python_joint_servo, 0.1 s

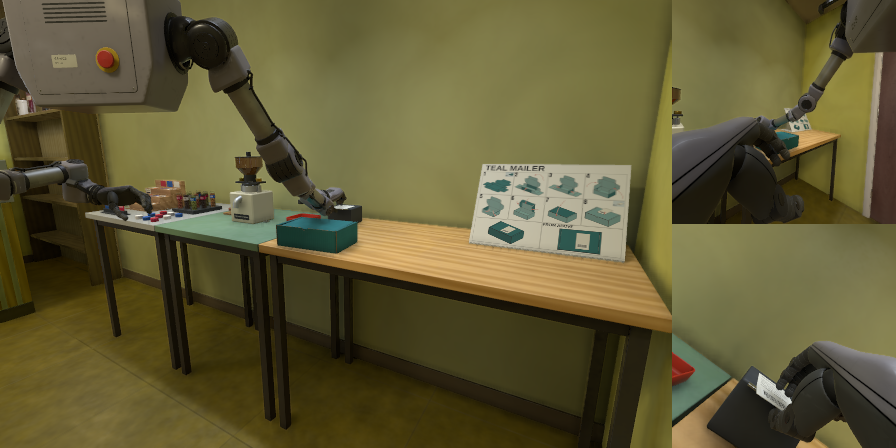R joints 22 22 37 -127 -21 153, 653 -499 864, 60 -35 -72, 62 -36 69, 24, tips 15 27 124, 22 67 125, 5 66 125, -11 41 66, -27 38 59. L joints -22 25 120 100 -84 -40, 213 121 933, -47 -64 -61, -48 76 -44, 48, tips 15 -16 124, 23 -79 125, 5 -78 125, -14 -79 122, -35 -79 109. Torso joints 692. Base. Camera -833 -515 1110, 98 1 -21, 1 -100 -2
right.servo_j([0.389, 0.386, 0.644, -2.212, -0.361, 2.670])
right.gripper.move(0.024)
right.move_thumb(0.015, 0.027, 0.124)
right.move_index(0.022, 0.067, 0.125)
right.move_middle(0.005, 0.066, 0.125)
right.move_ring(-0.011, 0.041, 0.066)
right.move_little(-0.027, 0.038, 0.059)
left.servo_j([-0.386, 0.438, 2.099, 1.741, -1.466, -0.697])
left.gripper.move(0.048)
left.move_thumb(0.015, -0.016, 0.124)
left.move_index(0.023, -0.079, 0.125)
left.move_middle(0.005, -0.078, 0.125)
left.move_ring(-0.014, -0.079, 0.122)
left.move_little(-0.035, -0.079, 0.109)
torso.move(0.692)
base.move(0.000, 0.000, 0.000)

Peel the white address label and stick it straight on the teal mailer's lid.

right.servo_j([0.375, 0.386, 0.670, -2.174, -0.356, 2.633])
right.gripper.move(0.020)
right.move_thumb(0.015, 0.031, 0.123)
right.move_index(0.022, 0.065, 0.125)
right.move_middle(0.005, 0.064, 0.124)
right.move_ring(-0.011, 0.040, 0.067)
right.move_little(-0.027, 0.038, 0.060)
left.move_thumb(0.015, -0.015, 0.124)
left.move_middle(0.005, -0.079, 0.125)
